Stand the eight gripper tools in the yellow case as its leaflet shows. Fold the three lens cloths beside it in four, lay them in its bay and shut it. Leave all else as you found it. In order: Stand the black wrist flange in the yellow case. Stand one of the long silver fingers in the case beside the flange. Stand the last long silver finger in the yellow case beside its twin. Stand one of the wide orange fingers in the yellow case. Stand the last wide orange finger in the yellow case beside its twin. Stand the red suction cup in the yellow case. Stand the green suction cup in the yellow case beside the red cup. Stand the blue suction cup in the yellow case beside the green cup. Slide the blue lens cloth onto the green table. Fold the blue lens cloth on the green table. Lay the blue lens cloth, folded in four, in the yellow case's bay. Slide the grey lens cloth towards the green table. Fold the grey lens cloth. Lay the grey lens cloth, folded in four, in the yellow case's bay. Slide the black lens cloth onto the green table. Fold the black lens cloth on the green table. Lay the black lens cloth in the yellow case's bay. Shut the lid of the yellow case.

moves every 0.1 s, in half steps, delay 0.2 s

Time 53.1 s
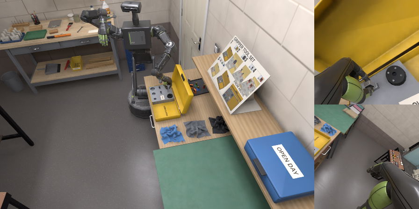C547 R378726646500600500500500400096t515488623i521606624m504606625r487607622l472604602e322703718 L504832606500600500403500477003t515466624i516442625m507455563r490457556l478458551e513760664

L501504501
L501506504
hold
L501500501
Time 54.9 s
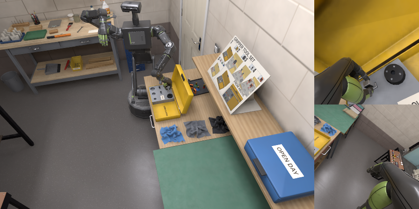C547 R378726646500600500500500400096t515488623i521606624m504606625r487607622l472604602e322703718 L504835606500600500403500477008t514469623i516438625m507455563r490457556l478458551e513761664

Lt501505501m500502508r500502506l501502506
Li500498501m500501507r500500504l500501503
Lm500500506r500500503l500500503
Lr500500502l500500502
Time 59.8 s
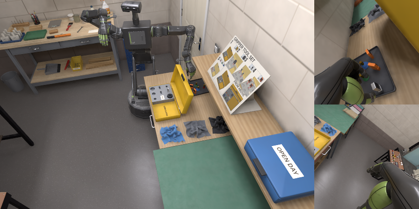C547 R378726646500600500500500400096t515488623i521606624m504606625r487607622l472604602e322702718 L557831643500600500456500590023t515480625i515427626m506457574r490460566l479461559e565760737

hold
hold
L497496500
hold
L497496500
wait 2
L499500501
L499506501
L499510501
L499514501
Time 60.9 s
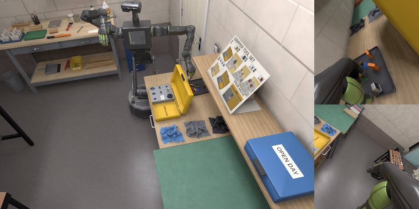C547 R378726646500600500500500400096t515488623i521606624m504606625r487607622l472604602e322702718 L557831643500600500456500590023t515480625i515427626m506457574r490460566l479461559e565759736

L499518501
L500520503
L499518501
L499516501
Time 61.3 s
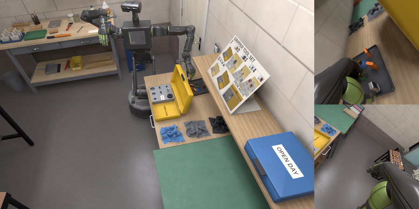C547 R378726646500600500500500400096t515488623i521606624m504606625r487607622l472604602e322702718 L557835643500600500456500590023t515480625i515427626m506457574r490460566l479461559e565759735

L499512501
L499506501
hold
hold
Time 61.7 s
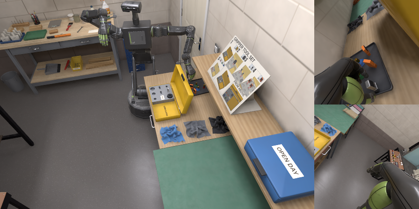C547 R378726646500600500500500400096t515488623i521606624m504606625r487607622l472604602e322702718 L557839643500600500456500590023t515480625i515427626m506457574r490460566l479461559e565759733

L499498501
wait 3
Lt500494500i500506500
hold
Lt500495500i500507500
Lt500495500i500507500
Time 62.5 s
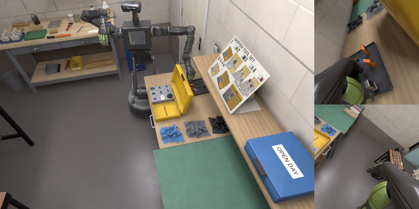C547 R378726646500600500500500400096t515488623i521606624m504606625r487607622l472604602e322702718 L557839643500600500456500590019t515477625i515430626m506457574r490460566l479461559e565759733

Lt500496500i500507500
Lt500495500i500507500
Lt500495500i501507500
Lt500499500i500503499
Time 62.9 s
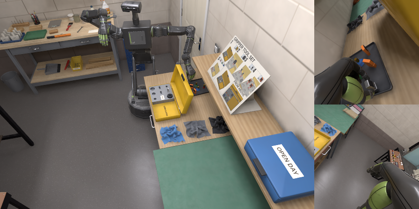C547 R378726646500600500500500400096t515488623i521606624m504606625r487607622l472604602e322702718 L557839643500600500456500590008t515471625i515438626m506457574r490460566l479461559e565759733

Lt500494498i501508497m500500499r500500499
Lt501489496i502512495m500500497r500500497l500500497
Lt502484495i503515495
Lm500500497r500500497
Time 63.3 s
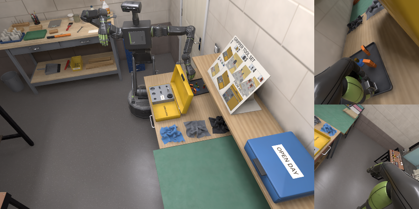C547 R378726646500600500500500400096t515488623i521606624m504606625r487607622l472604602e322702718 L557839643500600500456500590006t515470625i516441626m507457574r490460565l479461559e565759733

Li502514495m500500497r500500497l501499498
Lm500500497l501499498
Lm500500497r500500497l501499498
Lm500500497l500500498
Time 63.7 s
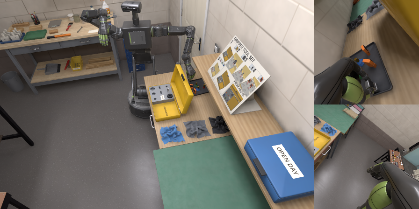C547 R378726646500600500500500400096t515488623i521606624m504606625r487607622l472604602e322702718 L557839643500600500456500590005t515469624i516442626m507456570r490460561l479460555e565759733

Lm500500497r500499497l500500498
hold
Lm500500497l500499498
L499490501
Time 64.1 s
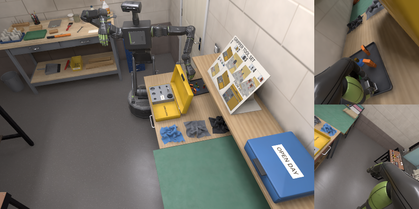C547 R378726646500600500500500400096t515488623i521606624m504606625r487607622l472604602e322702718 L557839643500600500456500590005t515469624i516442626m507456566r490460558l479459553e565759733

L497478503m500499498r500499499
L496464504
L497450506
L493440510r499499499
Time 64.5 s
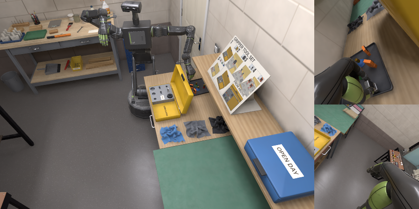C547 R378726646500600500500500400096t515488623i521606624m504606625r487607622l472604602e322702718 L557836643500600500456500590006t515469624i516442626m507456563r490459557l478459551e565759735

L483434520500502500500
L468440534
L456460549500504500500
L446476556500506500500
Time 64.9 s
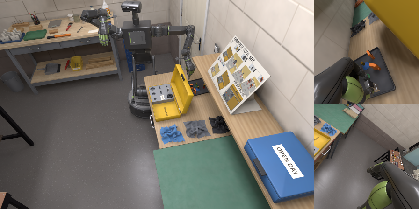C547 R378726646500600500500500400096t515488623i521606624m504606625r487607622l472604602e322702718 L555824646500600500457500590006t515469624i516442626m507455563r490458556l478458551e565761743

L440484556
L434488547500504500500
L427492532501506501500
L422494515501508501500
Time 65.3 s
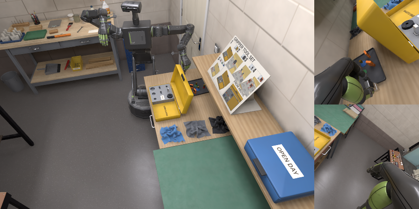C547 R378726647500600500500500400096t515488623i521606624m504606625r487607622l472604602e322702718 L543819658500600500460501591006t515469624i516442626m507455563r490458556l478458551e564762751

L418498499500508500500
L417500489500506500500
L418500485501506501500
L418500485501506501500
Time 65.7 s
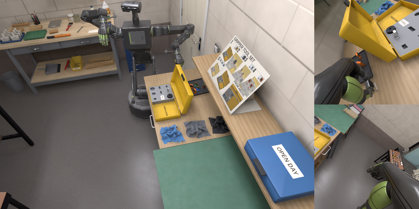C547 R378726647500600500500500400096t515488623i521606624m504606625r487607622l472604602e322702718 L526818660500600499465501594006t515469624i516442626m507455563r490458556l478458551e565760741

L418500485500506500500
Re500500500 L418500485500506500500e480476397
L421500482500506500500
L432500471500508500500
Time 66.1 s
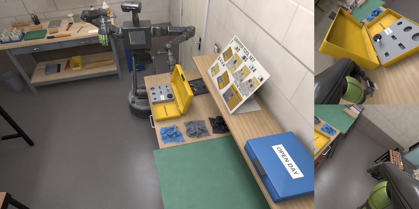C547 R378726646500600500500500400096t515488623i521606624m504606625r487607622l472604602e322702718 L508819656500600500469500595006t515469624i516442626m507455563r490458556l478458551e563756720

L447504454500510500500
L468504436500510500500
L492506426500510500500
L509508424499508501500e483494474
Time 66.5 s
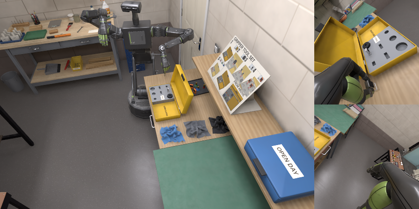C547 R378726646500600500500500400096t515488623i521606624m504606625r487607622l472604602e322702718 L495820648500600500475500597006t515469624i516442626m507455563r490458556l478458551e556753702

L516512425499508501500e488494479
L519518434
L520524447
L519524462
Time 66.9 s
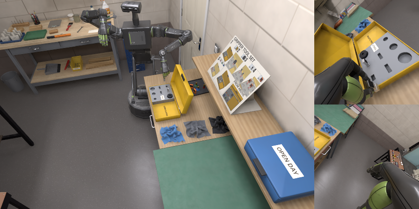C547 R378726646500600500500500400096t515488623i521606624m504606625r487607622l472604602e322702718 L496823631500600501481499598006t515469624i516442626m507455563r490458556l478458551e553752696

L516516473
L509510486
L504502496
hold
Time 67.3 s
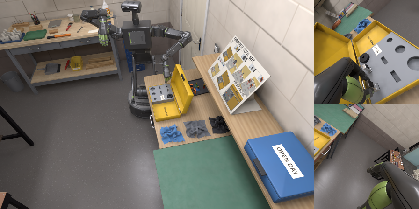C547 R378726646500600500500500400096t515488623i521606624m504606625r487607622l472604602e322702718 L500828623500600500481500598006t515469624i516442626m507455563r490458556l478458551e552754694

hold
hold
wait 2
L500498503t503485495i502513495r500499500
hold
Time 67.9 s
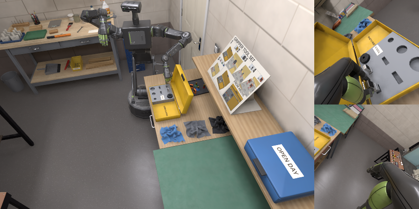C547 R378726646500600500500500400096t515488623i521606624m504606625r487607622l472604602e322702718 L500828623500600500481500598006t515469624i516442626m507455563r490458556l478458551e552754694

hold
L500500503
L500502503
L500504503500496500500
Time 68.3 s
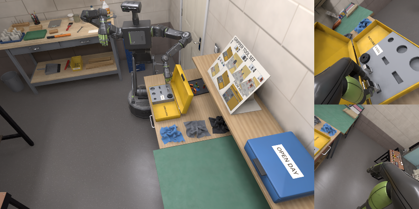C547 R378726646500600500500500400096t515488623i521606624m504606625r487607622l472604602e322702718 L500828623500600500481500598005t516468624i516441626m507455563r490457556l478458551e552754695

L500506503500494500500
L500506503
L500508503
L500508503
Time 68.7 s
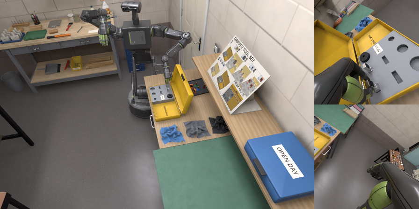C547 R378726646500600500500500400096t515488623i521606624m504606625r487607622l472604602e322702718 L501830623500600500478500598005t516468624i516441626m507455563r490457556l478458551e552755694

L500510503t500486496i502515495
L500510503
L499510501
L499508501
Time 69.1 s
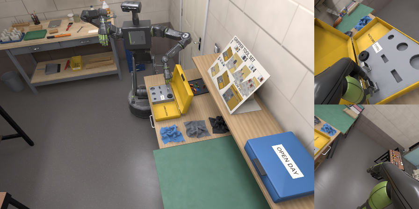C547 R378726646500600500500500400096t515488623i521606624m504606625r487607622l472604602e322702718 L501832623500600500478500598006t516468624i516441626m507455563r490457556l478458551e551756694

L500504503
L500502503
L500502503
hold
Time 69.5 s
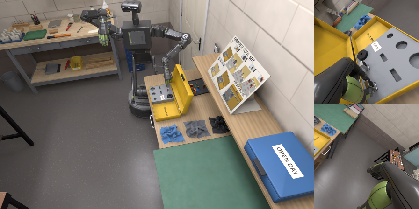C547 R378726646500600500500500400096t515488623i521606624m504606625r487607622l472604602e322702718 L501834623500600500478500598006t515469624i516441626m507455563r490457556l478458551e551757693

hold
Lt501489497i502511496
Lt500496499i500504499
Lt500501500i500499500
Lt500503500i500497500
Lt500505500i499495500
Lt500512500i499486499m500500502r500501502l500501501
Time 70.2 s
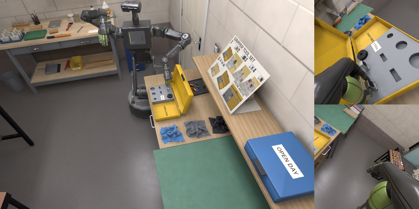C547 R378726646500600500500500400096t515488623i521606624m504606625r487607622l472604602e322702718 L501834623500600500478500598009t515471624i516439626m507455563r490457556l478458551e551757693

L499498501t500507500i500489499m500501507r500502506l500502505
Li500494500m500501505r500501505l500501504
Lm499500506
Lm499500505r500500502l501500502
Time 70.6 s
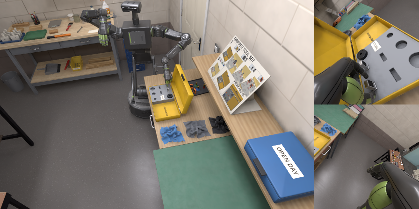C547 R378726646500600500500500400096t515488623i521606624m504606625r487607622l472604602e322702718 L501835623500600500478500598023t515479624i515427625m507456569r490459561l478460555e551757693

Lr500500502
Lm500500502r500500502l500500502
Lm500500501r500500502l500500502
Lm500500501
hold
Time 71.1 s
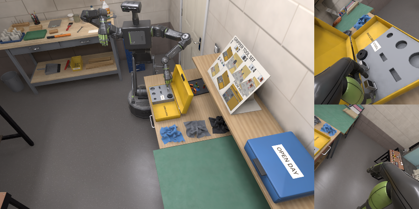C547 R378726646500600500500500400096t515488623i521606624m504606625r487607622l472604602e322702718 L501835623500600500478500598022t515479624i515427626m506457573r490459564l478460558e551757693

L500496503r500501501l501500501
L499486501
Re500502500 L497474503r500501501l500501501e500484500
L496458504
L493448510
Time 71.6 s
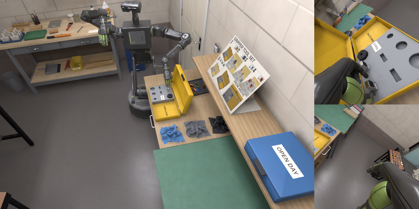C547 R378726646500600500500500400096t515488623i521606624m504606625r487607622l472604602e322702718 L500832623500600500478500598022t515479624i515427626m506457574r490460566l479461560e551756693

L488448528500498500500
L485456551500498503500
L485468568
L485480576500500503500e519496534
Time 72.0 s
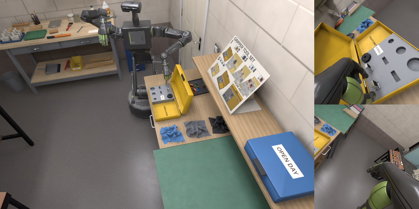C547 R378726646500600500500500400096t515488623i521606624m504606625r487607622l472604602e322702718 L498822629499600500477500597022t515479624i515427626m506457574r490460566l478461560e554752697

L483486578499498504500e519500534
L488486579499498504500e521500538
L506488575500498506500e526508558
L530490565500498506500t500502500i500499500
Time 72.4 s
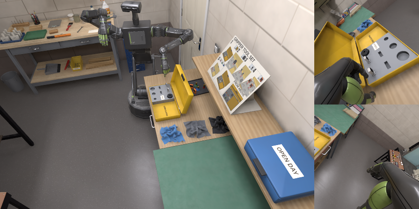C547 R378726646500600500500500400096t515488623i521606624m504606625r487607622l472604602e322702718 L495818646496600498476501597022t515479624i515427626m506457574r490460566l478461560e558752706

L556496549500498506500
L575496531498496507500t500503501i500498500
L582498521498496507500t500502500
L580498517500496506500t500502500i500498500
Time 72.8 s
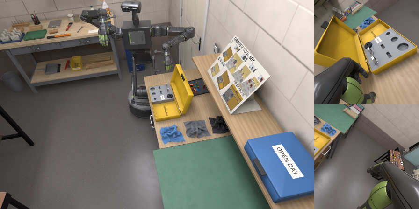C547 R378726646500600500500500400096t515488623i521606624m504606625r487607622l472604602e322702718 L506817656492600497474500597025t515481624i515426626m506457574r490460566l478461560e565757728

L578498517499498504500
L576498515499498504500t500502500i500498500e492524589
L578498517498496507500e486526580
L579498515498496507500t500502500i500498500e485520571
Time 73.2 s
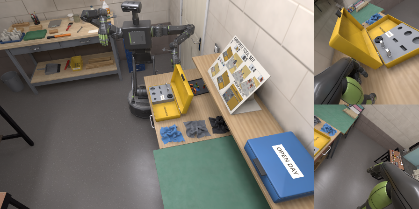C547 R378726646500600500500500400096t515488623i521606624m504606625r487607622l472604602e322702718 L523817660487599496472500596028t515483624i515423626m506457574r490460566l478461560e564762750

L580500517499496504500e484514558
L580500514499496504500t500503500i500497500e485510548
L578500505497496506500t500502500
L574502492497496506500
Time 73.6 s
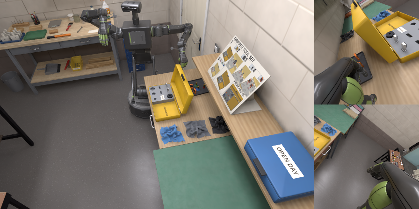C547 R378726647500600500500500400096t515488623i521606624m504606625r487607622l472604602e322702718 L541817663483598495469500595032t515485624i515421626m506457574r490460566l478461560e561766763

L564506471499494504500
L552508450500494503500
L540508435500494503500
L533508428499492501500
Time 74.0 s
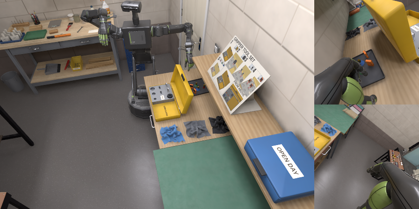C547 R378726647500600499500499400096t515488623i521606624m504606625r487607622l472604602e322702718 L555818657479598493466500594033t515486624i515420626m506456574r490460566l478461560e562764760

L532510427499492501500
L532510427499492501500
L531510428499492501500
L526512430499492501500
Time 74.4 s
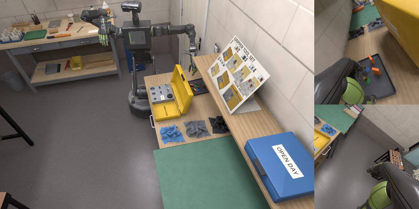C547 R378726646500600500500500400096t515488623i521606624m504606625r487607622l472604602e322702718 L563821641477597491461499592033t515486624i515420626m506456574r490460566l478461560e565760743

L521514430497494500500
L514518428497494500500
L502524428
Re501500501 L495526429499496499500e480492416
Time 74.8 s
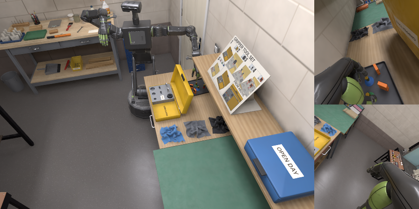C547 R378726646500600500500500400096t515488623i521606624m504606625r487607622l472604602e322702718 L568825625476597489456500590033t515486624i515420626m506456574r490460566l478461560e564757726

L492524438499496499500
L494518448499496499500
L495516466
L495508477
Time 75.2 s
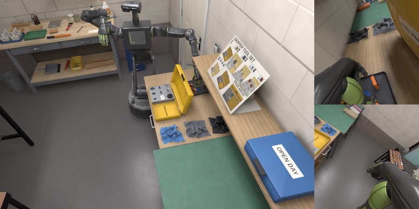C547 R378726646500600500500500400096t515488623i521606624m504606625r487607622l472604602e322702719 L567831611477597488454500589033t515486624i515420626m506456574r490460566l478461560e560757709

L497502489
hold
hold
hold
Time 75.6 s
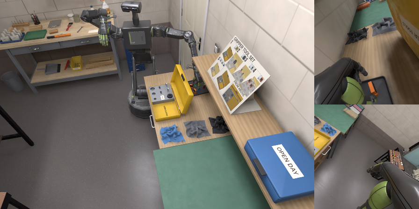C547 R378726646500600500500500400096t515488623i521606624m504606625r487607622l472604602e322702719 L567833607477597488454500589033t515486624i515420626m506456574r490460566l478461560e558758706

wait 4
L499498501
L499504501
L500510500
L501514499
L503518500
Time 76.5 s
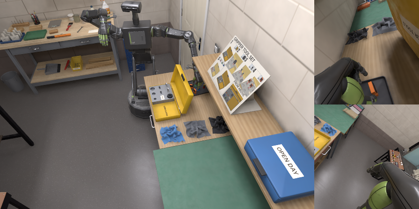C547 R378726646500600500500500400096t515488623i521606624m504606625r487607622l472604602e322702719 L567834607477597488454500589033t515486624i515420626m506456574r490460566l478461560e558759705

L501520501
L499518501
L499514501
L499510501
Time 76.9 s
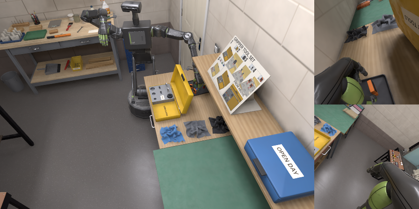C547 R378726646500600500500500400096t515488623i521606624m504606625r487607622l472604602e322702719 L568838607477597488454500589033t515486624i515420626m506456574r490460566l478461560e557761703

L499506501
L497502503
hold
hold
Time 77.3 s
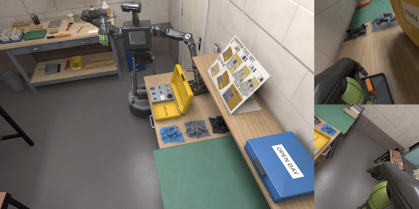C547 R378726646500600500500500400096t515488623i521606624m504606625r487607622l472604602e322702719 L568841607477597488454500589033t515486624i515420626m506456574r490460566l478461560e556762703

Lt500494500i500505500
hold
Li500505500
Lt500496500i500506500
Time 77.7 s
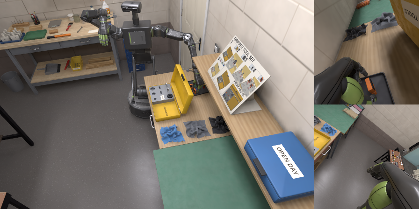C547 R378726646500600500500500400096t515488623i521606624m504606625r487607622l472604602e322702719 L568841607477597488454500589028t515482624i515423626m506456574r490460566l478461560e557762703

Lt500496500i500506500
Lt500496500i500506500
Lt500496500i500506500
Lt500496500i500506500
